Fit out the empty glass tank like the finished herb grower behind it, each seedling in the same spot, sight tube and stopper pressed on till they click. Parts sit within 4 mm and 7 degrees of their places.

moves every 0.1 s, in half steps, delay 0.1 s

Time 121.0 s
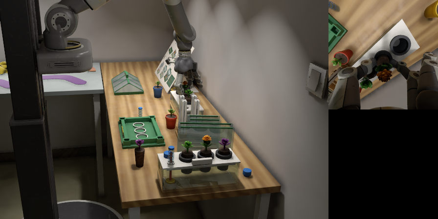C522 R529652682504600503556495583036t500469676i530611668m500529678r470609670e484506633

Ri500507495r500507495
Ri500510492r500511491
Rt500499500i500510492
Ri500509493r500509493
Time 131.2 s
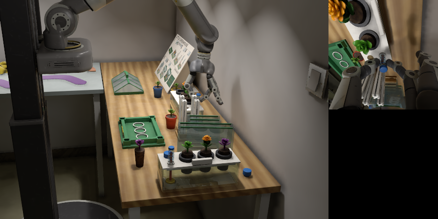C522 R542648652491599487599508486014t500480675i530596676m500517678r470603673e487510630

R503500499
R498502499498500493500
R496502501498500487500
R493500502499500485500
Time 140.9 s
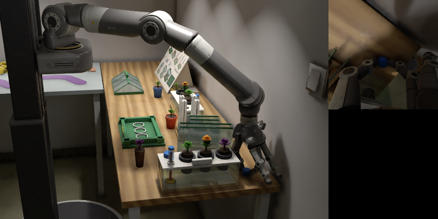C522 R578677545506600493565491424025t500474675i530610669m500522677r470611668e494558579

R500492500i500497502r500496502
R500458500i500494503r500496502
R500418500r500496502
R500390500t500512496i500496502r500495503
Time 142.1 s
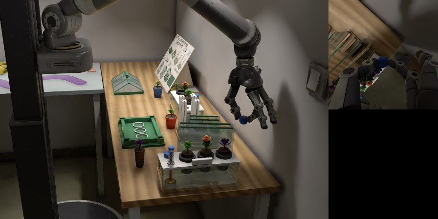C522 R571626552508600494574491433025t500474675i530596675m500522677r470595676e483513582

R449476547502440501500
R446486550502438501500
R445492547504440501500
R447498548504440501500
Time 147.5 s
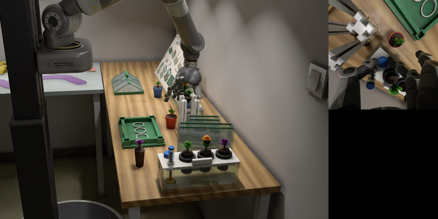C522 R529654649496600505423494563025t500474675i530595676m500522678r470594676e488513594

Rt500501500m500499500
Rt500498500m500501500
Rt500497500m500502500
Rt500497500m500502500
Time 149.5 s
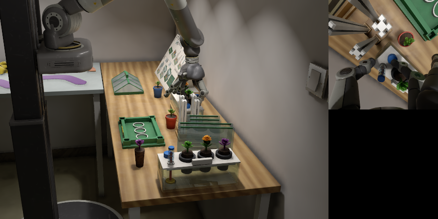C522 R535650646505600496423506563041t500466676i530624657m500531677r470625657e486508600

R501532498
hold
R504526495m500504505
Rm500505506
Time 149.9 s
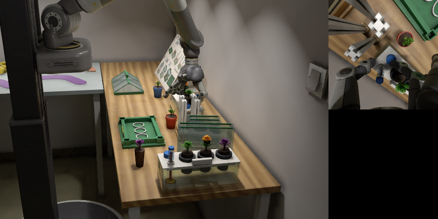C522 R535652646504600497422505563039t500466676i530624657m500529674r470625657e487509600

Rm500506506
R504506495t500491501m500517507
R504472495m500520507
R501438498t500492500m500520504e472456497
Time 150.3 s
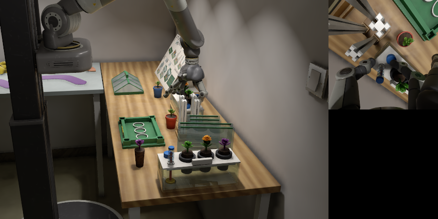C522 R535651646504600497422505563042t500465676i530624657m500530677r470625657e486509600

R497406501497500497500m500507500e459442491
R495396496m500496498
R495400490m500493497
R484416472m500494498
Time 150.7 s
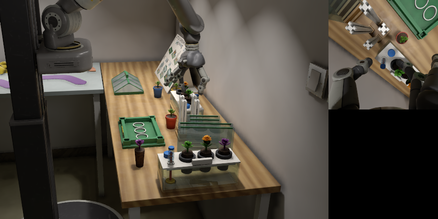C522 R535633645506600496423507563066t500458676i530624657m500547680r470625657e478498598

R464444442501500503500
R452474421
R448500414503500503500
R447516416503500505500
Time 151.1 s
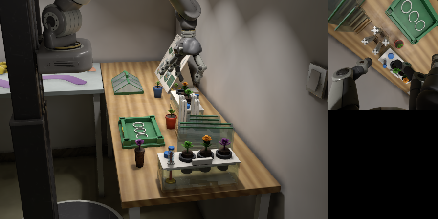C522 R528620634506600496423507563060t500457676i530624657m500541678r470625657e465486591

R447524416503500505500
R447528416503500505500e468498450
R448528414
R447528416501500504500
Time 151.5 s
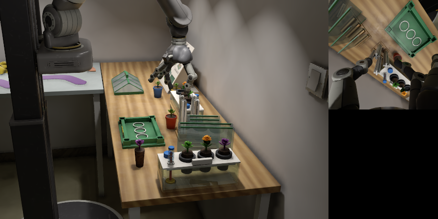C522 R516625616503600499422503563060t500457676i530624657m500541678r470625657e457484581

R449528418503500505500
R449530418
R448530414503502503500
R447528416503502505500
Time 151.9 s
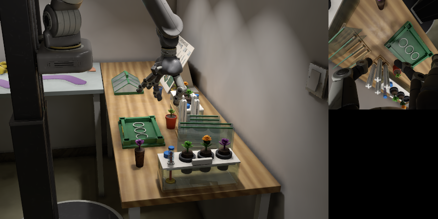C522 R505631597500600500422500563060t500457676i530624657m500541678r470625657e450484572

R449528418
R449528418501500503500
R449528416503500503500
R450528419503500505500
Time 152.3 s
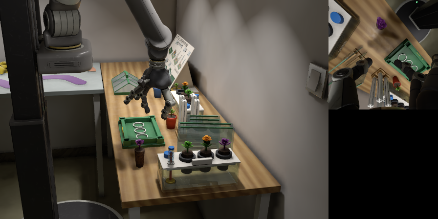C522 R493638579498600502422497563060t500457676i530624657m500541678r470625657e442486562

R453526424
R461520437499500502500
R470514455499500502500
R481510473e485512481
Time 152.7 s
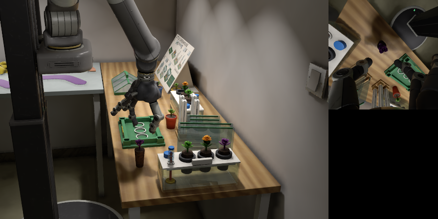C522 R483643562496600504422494563060t500457676i530624657m500541678r470625657e435490553

R493504489e491508489
R499500497500500500500e501502498
hold
R502500501
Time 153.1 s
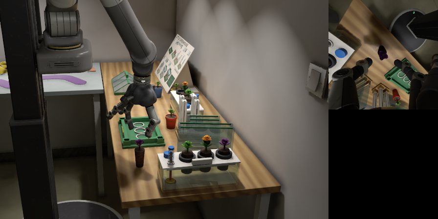C522 R480644559495600505422493563060t500457676i530624657m500541678r470625657e432491550

hold
hold
hold
R500532500
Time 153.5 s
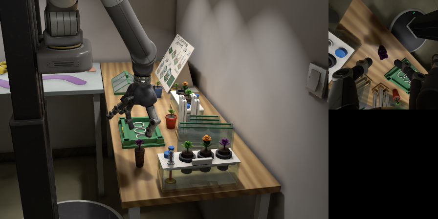C522 R481644559495600504422493563060t500457676i530624657m500541678r470625657e433491551

R501566498
R503578499
R502570501
R499554502
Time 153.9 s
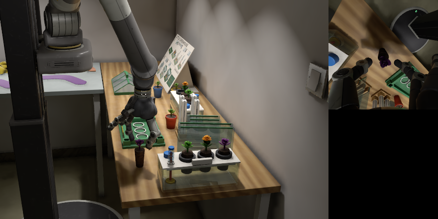C522 R481658558495600505422493563060t500457676i530625657m500541678r470625657e440499547

R499538502
R500518500
hold
hold
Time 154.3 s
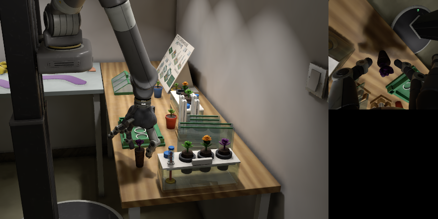C522 R481665559495600505422493563060t500457676i530625657m500541678r470625657e447505546

R500500500
Rt500504500m500495500
Rt500512500m500488500
Rm500488500
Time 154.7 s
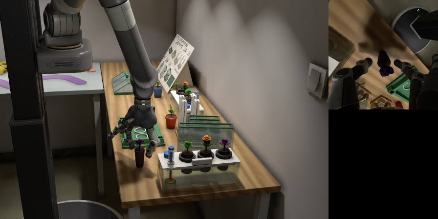C522 R481665558495600504422493563057t500459676i530625657m500539678r470625657e447505546

Rt500512500m500487500
Rt500501500m500498500
Rt500504499i500497503m500493498r500497503
Rt500504498i500493506m500492497r500493506
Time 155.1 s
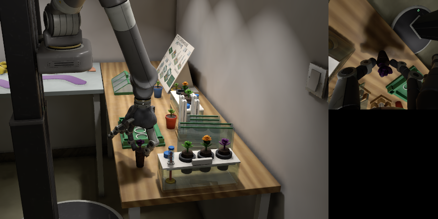C522 R481665559495600504422493563037t500468676i530624657m500529679r470625657e447505546

Rt500506499i500493506r500493506
Ri500492506r500492506
Ri500492506r500492506
Rt500504499i500492506r500492506
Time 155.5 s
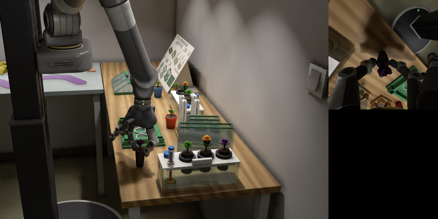C522 R481665558495600504422493563034t500470676i530616663m500527677r470616664e447505546

R501496504i500492505r500492505
R506474521i500492505r500492505
R514450542i500492505r500494504
R520444567i500492504r500493504
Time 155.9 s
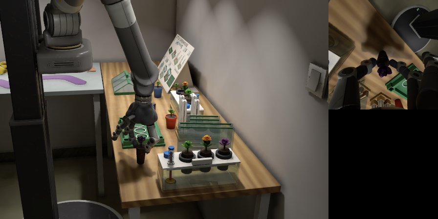C522 R482661561495600504422494563033t500470676i530607670m500527677r470607670e447503547

R527450584
R531456592500498500500m500494499r500497501e519472546
R531460594r500498501
R528462595500498500500
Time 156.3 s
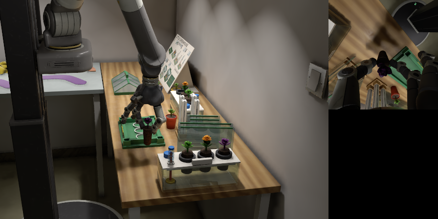C522 R488650580495600504422494562034t500470676i530600673m500527678r470601673e449494557

R530464596502498501500
R532464596502498501500
R531464594500498500500
R531464594501498498500
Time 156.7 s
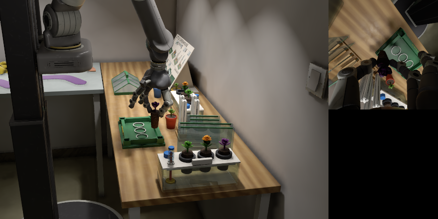C522 R495642601495600504421494561033t500470676i530600673m500527678r470600674e454489568

R531464594
R531464594503498499500
R531464594502496501500
R531462594
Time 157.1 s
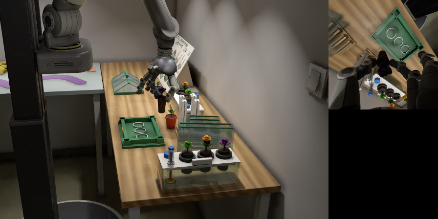C522 R502634622496600504420495560033t500470676i530600673m500527678r470600674e459486579

R530464596501498498500
R530464596e523502539
R530462596e524506537
R531464592500498500500
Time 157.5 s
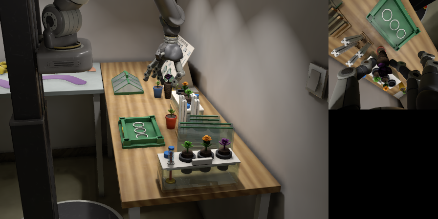C522 R508626643497600504419495559033t500470676i530600673m500527678r470600674e464486588

R531464594
R530464596501498498500
R531464594501498498500
R531464594501498498500
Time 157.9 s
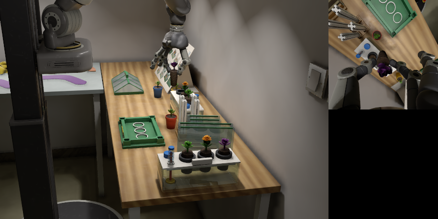C522 R515618664497600503419496558033t500470676i530600673m500527678r470600674e469488599

R532468596501498498500
R531480598501498498500
R532498596
R528532583501498498500
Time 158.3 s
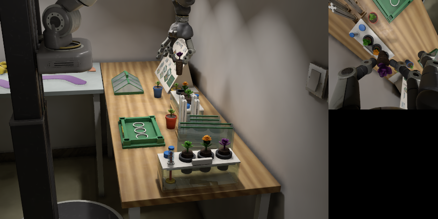C522 R522612686497600503418496557033t500470676i530600673m500527678r470600674e475492611

R521564566
R512584540e542562532
R505586516e536556518
R501570503e524540510
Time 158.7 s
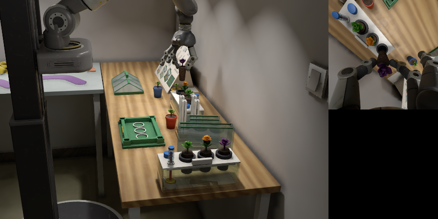C522 R526626698497600503417496556033t500470676i530600673m500527678r470600674e484504623

R501550498e515524507
R499526497
hold
R499500497
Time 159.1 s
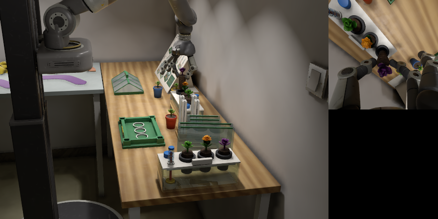C522 R526636698498600503417497556033t500470676i530600673m500527678r470600674e488510625

hold
R500500500
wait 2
R500528500502500501500
R501556498
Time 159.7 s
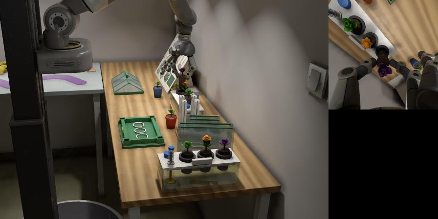C522 R526636698498600503417497556033t500470676i530600673m500527678r470600674e488510625

R501566498
R501556503502500501500
R500542500
R499528497
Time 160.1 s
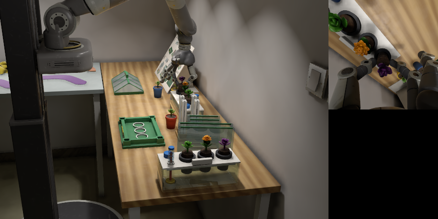C522 R526648698497600504417495556033t500470676i530600673m500527678r470600674e492518627

R498514499
hold
R500500500
hold
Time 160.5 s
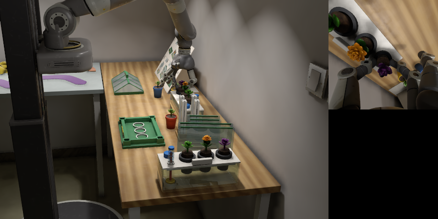C522 R526652698498600505417495556033t500470676i530600673m500527678r470600674e493520627

Rm500495499
Rt500501500m500498500
Rt500499500m500501500
Rt500497500m500502500
Rt500496500m500504500
Rt500496500m500504500
hold
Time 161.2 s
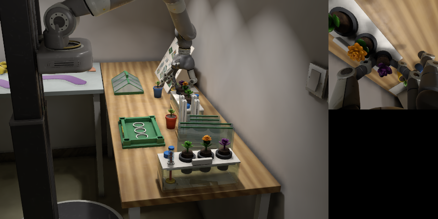C522 R526652698498600505417495556038t500468676i530600673m500529678r470600674e493520627

hold
Ri500511494m500502500r500511494
R500500500i500515491m500501500r500516490
Ri500515490r500516489
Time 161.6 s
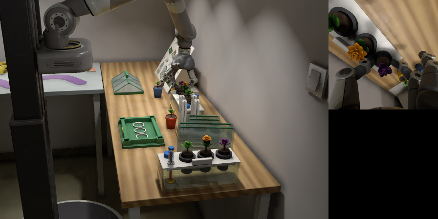C522 R526652698498600505417495556044t500465676i530605671m500532678r470605671e493520627

Ri500513491r500512491
Ri500509493r500510492
R500494500t500496500i500507495m500504500r500507494
R500470500t500495500i500505496m500505500r500505496
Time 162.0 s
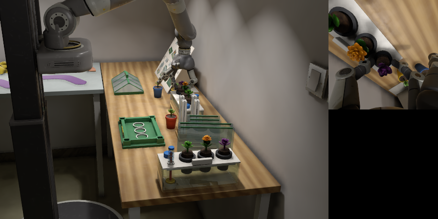C522 R526652698498600505417495556044t500465676i530620661m500533678r470621660e493520627

R498440499i500504497m500505500
R491422495
R483416488
R473418481e468442469
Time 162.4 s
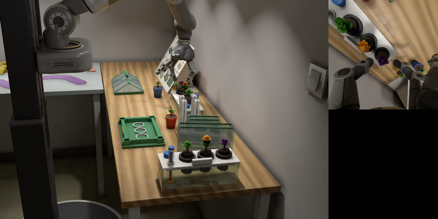C522 R525639697498600505417496556054t500461676i530625657m500538678r470625657e489512625

R464422476e465442466
R462432475e464446469
R463442478e464452474
R470458482
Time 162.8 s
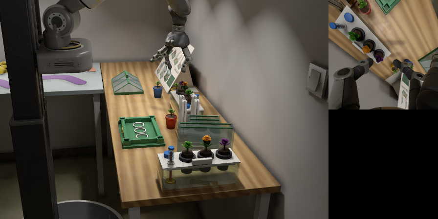C522 R517622692498600505417496556054t500460676i530625657m500538678r470625657e481499618

R481472488
R489486494
hold
hold
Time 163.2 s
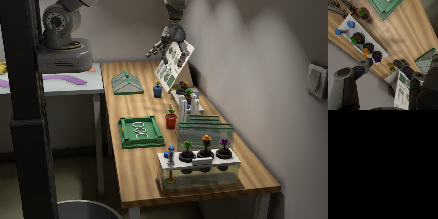C522 R514617690498600505417496556054t500460676i530625657m500538678r470625657e476493614

hold
hold
hold
hold
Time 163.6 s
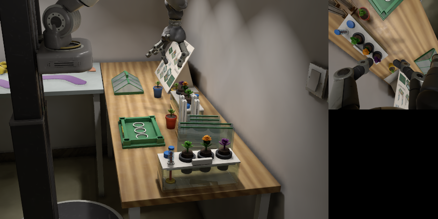C522 R514617690498600505417495556054t500460676i530625657m500538678r470625657e476493615

hold
hold
hold
hold
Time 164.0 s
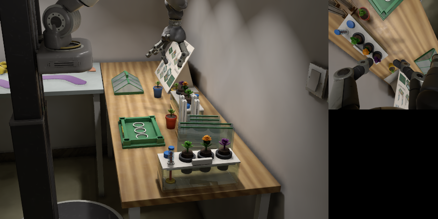C522 R514617690498600505417495556054t500460676i530625657m500538678r470625657e476493615

done
